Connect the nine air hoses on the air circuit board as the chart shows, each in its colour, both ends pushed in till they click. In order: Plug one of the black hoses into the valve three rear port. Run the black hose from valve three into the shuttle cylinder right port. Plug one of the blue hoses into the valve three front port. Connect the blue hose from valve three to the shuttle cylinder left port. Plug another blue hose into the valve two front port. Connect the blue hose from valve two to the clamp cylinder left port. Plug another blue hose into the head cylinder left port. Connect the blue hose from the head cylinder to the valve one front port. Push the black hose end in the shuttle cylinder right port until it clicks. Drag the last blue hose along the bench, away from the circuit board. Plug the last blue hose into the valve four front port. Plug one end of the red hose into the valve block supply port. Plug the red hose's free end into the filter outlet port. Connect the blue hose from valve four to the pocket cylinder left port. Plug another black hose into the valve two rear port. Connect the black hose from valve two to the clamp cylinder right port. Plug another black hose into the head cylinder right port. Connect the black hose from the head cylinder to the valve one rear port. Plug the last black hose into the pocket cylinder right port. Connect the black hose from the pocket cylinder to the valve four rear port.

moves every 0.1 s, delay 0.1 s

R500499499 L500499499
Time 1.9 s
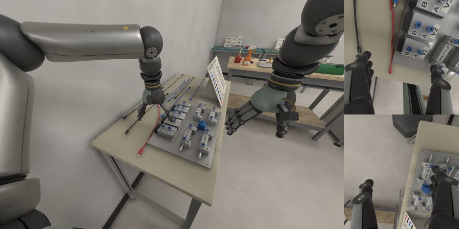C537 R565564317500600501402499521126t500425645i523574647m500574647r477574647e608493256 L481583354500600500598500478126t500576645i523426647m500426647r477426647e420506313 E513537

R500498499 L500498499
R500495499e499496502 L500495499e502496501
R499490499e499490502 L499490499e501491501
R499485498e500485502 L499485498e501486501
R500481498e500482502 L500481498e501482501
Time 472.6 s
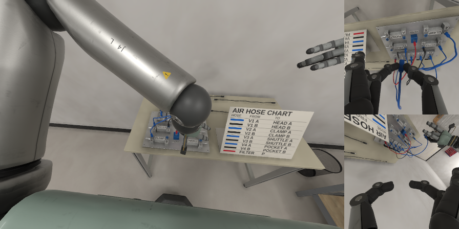C549 R609546349426561527439457433030t500475629i523603629m500523630r477602629e633513256 L517606320514588545404500529006t500512644i523415642m500489646r477416643e451501311 E506549

L494523505
L491532507e505520511
L492537509
L494537511
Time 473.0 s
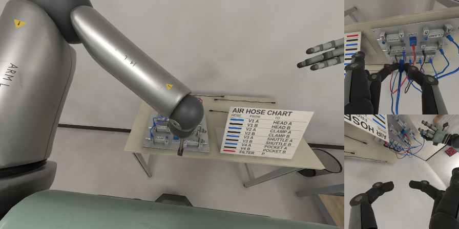C549 R609546349426561527439457433030t500475629i523603629m500523630r477602629e633513256 L515617322514588545404500529006t500512644i523415642m500489646r477416643e452507315 E506549

L499537513
L504537516
L508535516e511528509
L510532515
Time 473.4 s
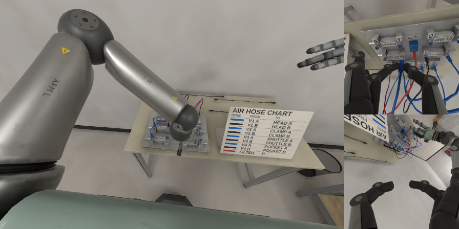C549 R609546349426561528439457433030t500475629i523603629m500523630r477602629e633513256 L516633329514589544404500529006t500512644i523415642m500489646r477416643e454520321 E506549

L510527514501500500500
L507520511
L504513507
L502508504
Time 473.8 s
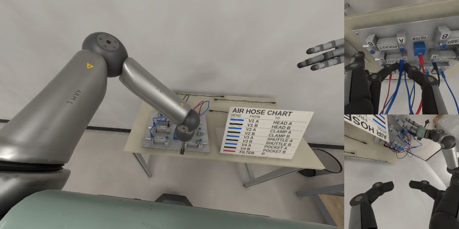C549 R609546349426561528439457433030t500475629i523603629m500523630r477602629e633513256 L520645335514588545404500529006t500512644i523415642m500489646r477416643e458530323 E506549

hold
L500500500
hold
L499499499
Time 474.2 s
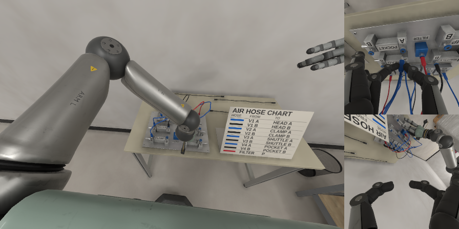C549 R609546349426561528439457433030t500475629i523603629m500523630r477602629e633513256 L521646336514588545404500529006t500512644i523415642m500489646r477416643e459532324 E506549

hold
L498501498501500499500
L498503498501500498500
L497505498502500496500
L496506498504500495500
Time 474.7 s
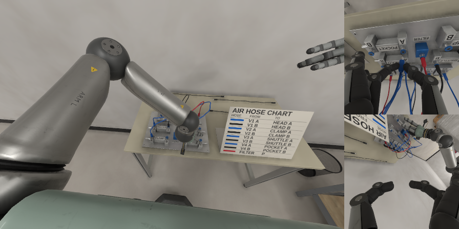C549 R609546349426561527439457433030t500475629i523603629m500523630r477602629e633513256 L521647336515588546404501529006t500512644i523415642m500489646r477416643e458533324 E506549

L497505497503500496500
L497503497502500498500
hold
hold
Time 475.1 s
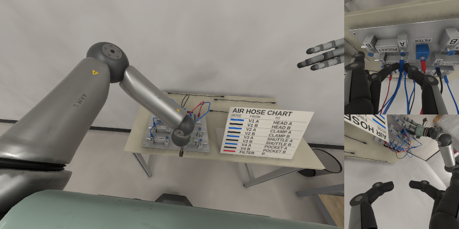C549 R609546349426561527439457433030t500475629i523603629m500523630r477602629e633513256 L520649335519585549405505529006t500512644i523415642m500489646r477416643e457535325 E506549

hold
hold
L499501499
L499503499
L499504499e502502500
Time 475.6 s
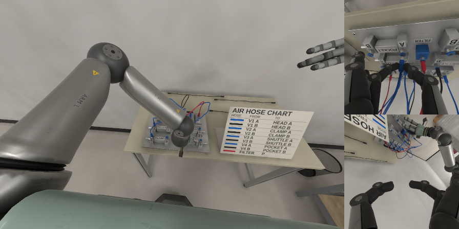C549 R609546349426561528439457433030t500475629i523603629m500523630r477602629e633513256 L520649335520585549405505529006t500512644i523415642m500489646r477416643e457535325 E506549

L500504499e502502500
L500503499e501502500
L499503499e501502500
hold
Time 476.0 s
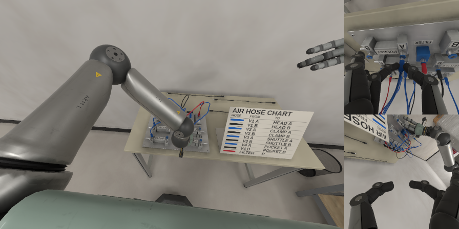C549 R609546349426561527439457433030t500475629i523603629m500523630r477602629e633513256 L520651335520585549405505529006t500512644i523415642m500489646r477416643e458536325 E506549

hold
hold
Lt500482491m500530482
L498501499t500477488m500537475
L498503499t500476487m500538474
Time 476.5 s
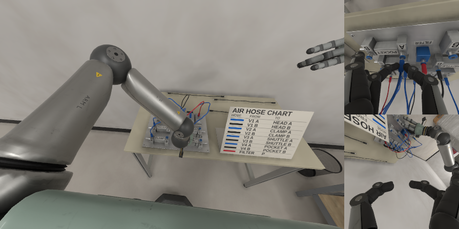C549 R609546349426561527439457433030t500475629i523603629m500523630r477602629e633513256 L520652335520585550405505529005t500512644i523415642m500489646r477416643e458536325 E506549

L498505499
L498507499
L498509499
L498510499
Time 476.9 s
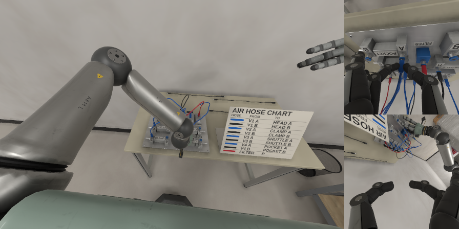C549 R609546349426561528439457433030t500475629i523603629m500523630r477602629e633513256 L520653335520584550405505529005t500511644i523415642m500489646r477416643e458538325 E506549

L498509499
L498504500
L498502499
L499500499
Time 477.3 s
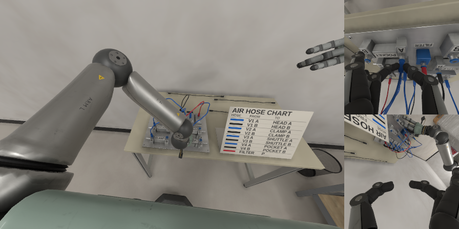C549 R609546349426561528439457433030t500475629i523603629m500523630r477602629e633513256 L520654336520584550405505529005t500511644i523415642m500489646r477416643e458539325 E506549

L499498499
hold
L498498499
hold
hold
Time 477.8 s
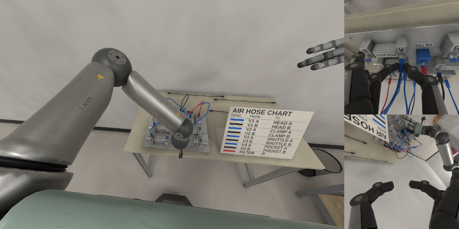C549 R609546349426561528439457433030t500475629i523603629m500523630r477602629e633513256 L520654335520585549405505529005t500512644i523415642m500489646r477416643e458538325 E506549

Lt500487495m500521490r500498499
Lt500499500m500501500r500499500
Lt500501500m500499500
hold
Lt500501499m500501499r500501500
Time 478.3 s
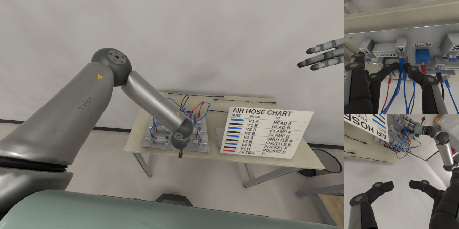C549 R609546349426561528439457433030t500475629i523603629m500523630r477602629e633513256 L519654335520585549405505529009t500513645i523415642m500486647r477416643e458538325 E506549

Lt500501499i500499499m500501499r500499500
Lt500506500i500496497m500497499r500496498
Lt500508500i500490493m500494499r500489493
L499499499t500507501i500488492m500493500r500490493
Li500488491m500496501r500494495
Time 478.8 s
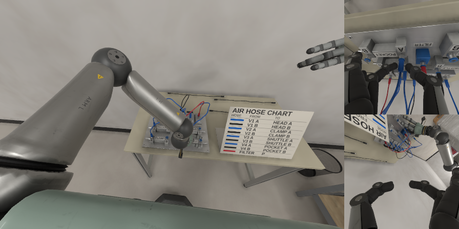C549 R609546349426561527439457433030t500475629i523603629m500523630r477602629e633513256 L519654335520585549405505529018t500518644i523409639m500483646r477410639e458538325 E506549

Li500491493r500491493
hold
L499499497r500491493
L498497495i500497497r500494495
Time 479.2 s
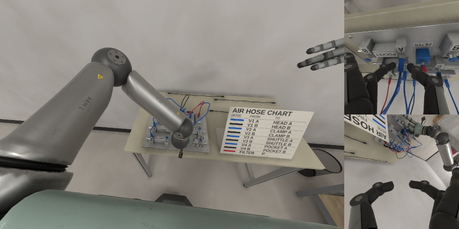C549 R609546349426561527439457433030t500475629i523603629m500523630r477602629e633513256 L520654335520585549405505529024t500521645i523400631m500480647r477402633e458538325 E506549

L496494489
L495491483
L494487477i500497497e506490497
L492482473r500499499e510486495
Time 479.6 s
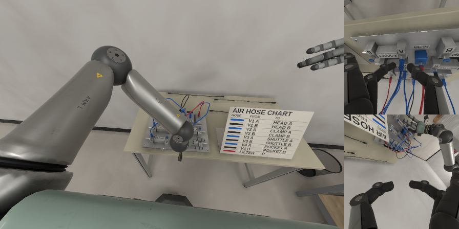C549 R609546349426561527439457433030t500475629i523603629m500523630r477602629e633513256 L518651330520585549405505529024t500521645i523400632m500480647r477398630e459537325 E506549

L492476471e510482494
L493469473e509476492
L495457479e502467490
L497446489500500500500e489458488
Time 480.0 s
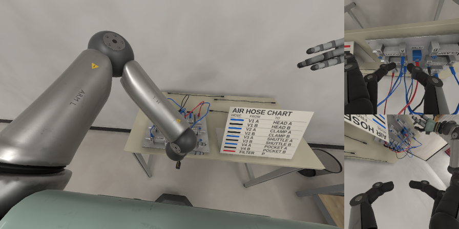C549 R609546349426561527439457433030t500475629i523603629m500523630r477602629e633513256 L515639318520585549405505530024t500521645i523400631m500480647r477398630e463529322 E506549

L498437496e477452486
L499433498e470452483
L499432499e467455480
L499433499e466458477
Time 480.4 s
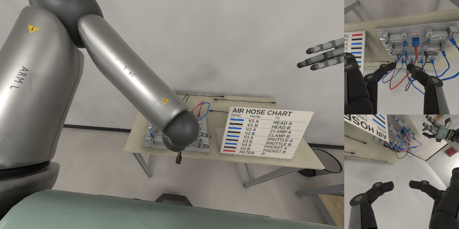C549 R609546349426561527439457433030t500475629i523603629m500523630r477602629e633513256 L515612317520585549405505530024t500521645i523400631m500480647r477399630e455509316 E506549

L499443499500500499500e471459472
L500459498e481469475
L500476498e490484486
L500490499
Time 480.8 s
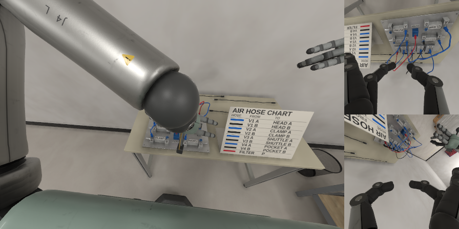C549 R609546349426561527439457433030t500475629i523603629m500523630r477602629e633513256 L515593317520584550405505530024t500521645i523400631m500480647r477399630e443492305 E506549

hold
L499500500
hold
B502500500
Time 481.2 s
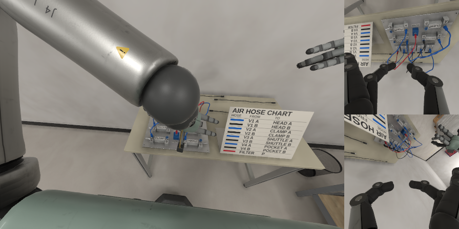C549 R609546349426561527439457433030t500475629i523603629m500523630r477602629e633513256 L515590317520585549405506530024t500521645i523400631m500480647r477399630e441491303 E506549

B508500500
B517500500
B526499500
B534499500
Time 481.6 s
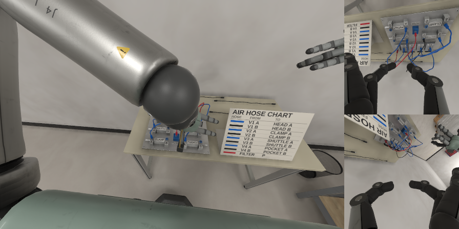C549 R609546350426561528439457433030t500475629i523603629m500523630r477602629e633514257 L515590318520584550405505530024t500521645i523400631m500480647r477399630e442491304 E506549

B541499501
B547499501
B551498500
B552498500
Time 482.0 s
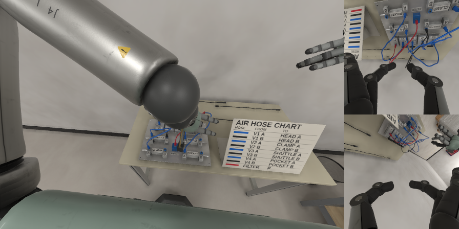C549 R609547350426561527439457434030t500475629i523603629m500523630r477602629e632513254 L515591317520585549405506530024t500521645i523400631m500480647r477399630e441491301 E506549

B553499501
B554499501
B550498500
B546498500
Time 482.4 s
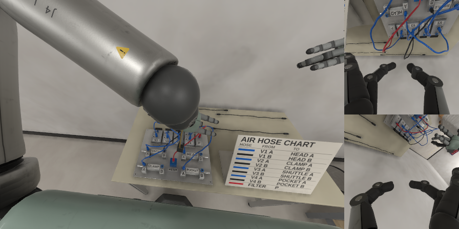C549 R609546349426561528439457433030t500475629i523603629m500523630r477602629e633513253 L515590317520585549405506530024t500521645i523400631m500480647r477399630e441491301 E506549

B541499500
B534500500
B526500500
B519499501
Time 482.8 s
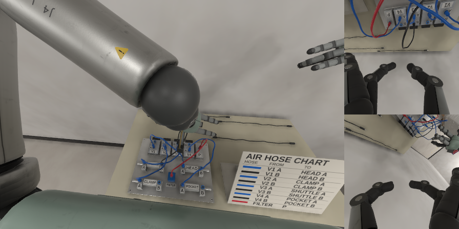C549 R609547348426561527439456434030t500475629i523603629m500523630r477602629e633513253 L515590316520585549405506530024t500521645i523400631m500480647r477399630e441490300 E506549

B509499501
hold
hold
hold
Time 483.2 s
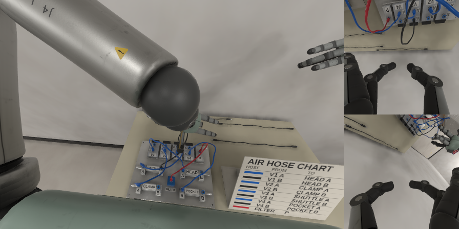C549 R609546348426561527439457433030t500475629i523603629m500523630r477602629e633513255 L515590316520585549405505530024t500521645i523400631m500480647r477399630e442490302 E506549

hold
hold
hold
hold
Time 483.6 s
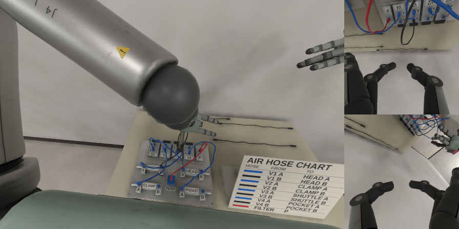C549 R609546349426562527439457433030t500475629i523603629m500523630r477602629e633513256 L515591317520585549405506530024t500521645i523400631m500480647r477399630e442491303 E506549

hold
hold
R498499498
R496503499497502499500t500504500m500496500 L497498501500503501500t500504500m500497500
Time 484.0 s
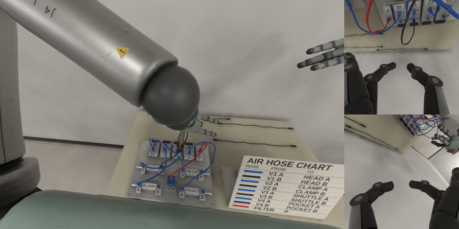C549 R609546349426561528439457433030t500475629i523603629m500523630r477602629e633513256 L515590317520584549405505530024t500521645i523400631m500480647r477399630e442491303 E506549

R495508499493504498500t500502499i500499501m500497499 L494497504500507503500
R491515499488507497500t500507497i500496503m500490496r500497503 L491494508500514506500t500503500
R488521499484511496500t500502500i500501500m500498500r500500499 L488491511500519509500
R486526498481514495500t500502499i500500501m500496499r500499500 L486489512500523510500
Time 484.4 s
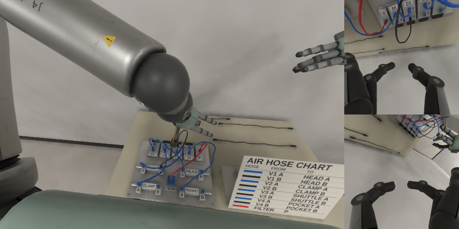C549 R607552349430567525433451445021t500479628i523601630m500517629r477601630e633514257 L513589319522586546410499544029t500524645i523400631m500477647r477399630e436492304 E506549

R485529497479516494500t500505498i500497503m500492497r500497502 L485489512500525509500
R485531497478517493500t500498500i500500499m500502501r500502499 L485489513500526509500e464508497
R485531498480518493500t500499501m500504502 L486489514501526508500e468507496
R485532498481518492500i500504496 L486489514502527507500e469509496
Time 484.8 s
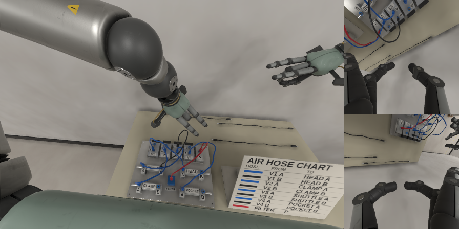C549 R602565348442580517419445480016t500481627i523598633m500514628r477601630e633517260 L507584325526589537433488574030t500524645i523400631m500477647r477399630e420495303 E506549

R485533498482519492500 L486489513503527506500e470510496
R484532498484520492500 L486489513503527504500e472511495
R484534497484521491500 L485489513504528504500e473511494
R484535498485521491500 L485490513505528503500e475511494
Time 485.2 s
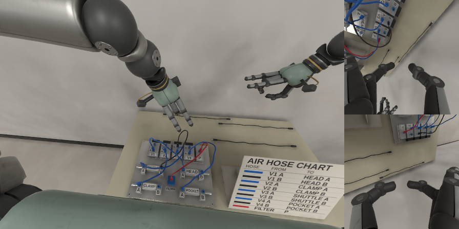C549 R596580348456589510412455519022t500479629i523598633m500519630r477602630e632519264 L502580331532590529469481593030t500524645i523400631m500477647r477399630e407499301 E506549

R483537498486522491500 L485489513506528502500e476511493
R483537498488523491500 L486489513507528501500e478511493
R483538497490524490500 L486490513508528500500e480511493
R483539497491525490500 L486489512509527499500
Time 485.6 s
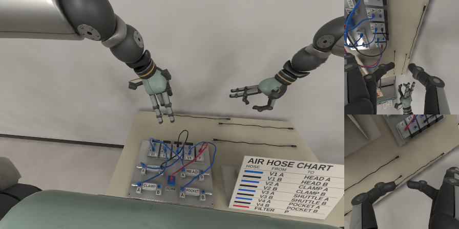C549 R589597347472596503420475555022t500479629i523598633m500519630r477602630e630521272 L497575337541589521511472595030t500524645i523400631m500477647r477399630e397503297 E506549

R482539497493525491500 L486490511509526499500
R482541497494526491500e489511522 L487490512511526498500
R482542498496526492500e488512522 L487490512512526498500
R482542498498526492500e488514521 L487490512512525498500
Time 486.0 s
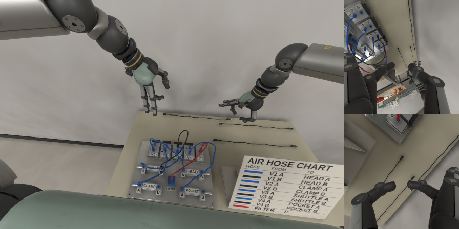C549 R582615347486599501445492583022t500479629i523598633m500519630r477602630e626526280 L491571343550585516545458579030t500524645i523400631m500477647r477399630e388508294 E506549

R482542497499526493500 L487490512513524497500
R483542497501527494500 L487490511515524496500
R483542497502527495500 L487491511516524496500
R485541497502524497500 L488491511517523496500
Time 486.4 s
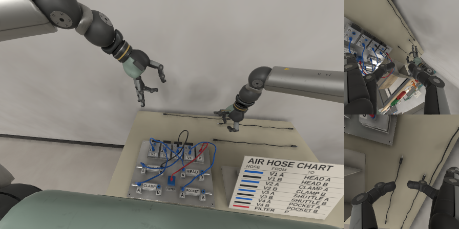C549 R575634346496600503481496598022t500479629i523598633m500519630r477602630e621534289 L486566348559579513566442548030t500524645i523400631m500477647r477399630e383512290 E506549

R487542497503521498500e489523515 L488491511518522496500e492505494
R491538498503514499500 L488490511518521496500
R495532498502508499500 L489490511519520496500
R499523498 L489491510520519496500
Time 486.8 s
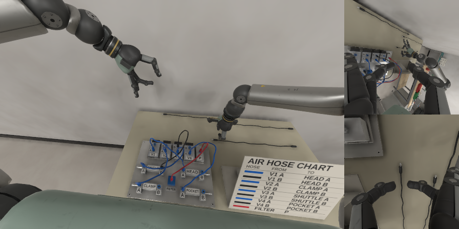C549 R570652346500600506507494600022t500479629i523598633m500519630r477602630e617543295 L481563354568572512572431508030t500524645i523400631m500477647r477399630e378515287 E506549

R500514499 L489491510520518496500
R500506499 L489491509520516496500
L491493508518514497500
L493495506513510498500
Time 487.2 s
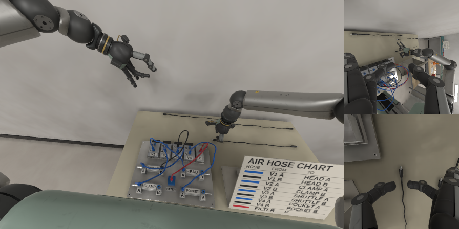C549 R570657345501600507509493599022t500479629i523598633m500519630r477602630e616548296 L476559359575564514565431469030t500524645i523400631m500477647r477399630e375519284 E506549

L496496503508506499500
L499497501504503499500
hold
hold
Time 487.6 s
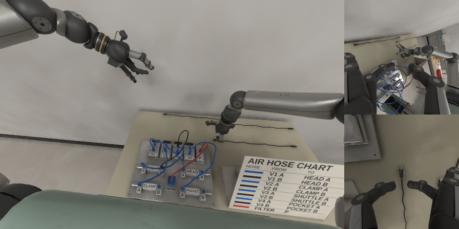C549 R570657345501600507509493599022t500479629i523598633m500519630r477602630e616548296 L475558360578561514560433456030t500524645i523400631m500477647r477399630e374520283 E506549

L500499498
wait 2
R500499499 L502499498
hold
R500499500
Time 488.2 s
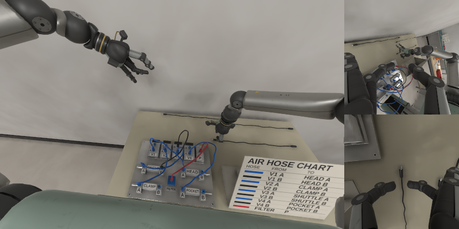C549 R570657345501600507509493599022t500479629i523598633m500519630r477602630e616548296 L475558360578561514560433456030t500524645i523400631m500477647r477399630e374520283 E506549

hold
hold
hold
R500504499500501500500
R501511499
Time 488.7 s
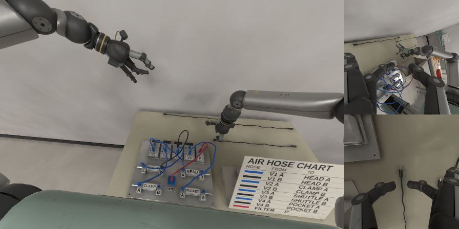C549 R570657346501600507509493599022t500479629i523598633m500519630r477602630e616548296 L475558360578561514560433456030t500524645i523400631m500477647r477399630e374520283 E506549

R502519499500501500500
R502523500
R501524500500501500500
R501520500e497520501
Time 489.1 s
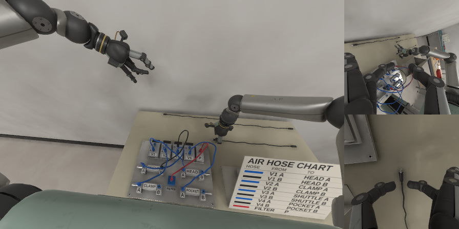C549 R570665346501600506510494599022t500479629i523598633m500519630r477602630e614553297 L475558360578561514560433456030t500524645i523400631m500477647r477399630e374520284 E506549

R501517499e498518500
R501514498e497512501
R500510499e497505502
R500506499t500503500m500499500 Le503497501
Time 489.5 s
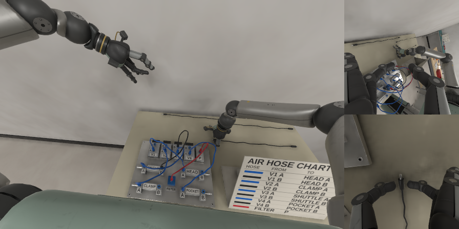C549 R570673346501600506511494599022t500479629i523598633m500519630r477602630e613559298 L475558360578561514560433456030t500524645i523400631m500477647r477399630e373520283 E506549

R500503500t500506500m500495500
hold
Rm500495500 L501500498
Rt500503500m500495500
